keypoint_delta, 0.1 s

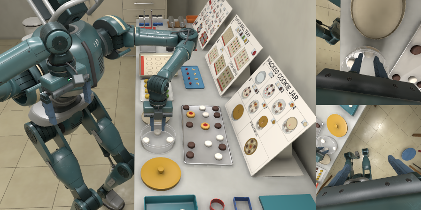R -232 490 629, 0 100 0, -60 0 -80, 110. L 11 780 884, 0 100 0, 100 0 4, 32. Base. Camera 821, 1 60 80, 100 -1 0

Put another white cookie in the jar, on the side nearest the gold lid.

R500500500 L509460497506500501494501500 B500500500
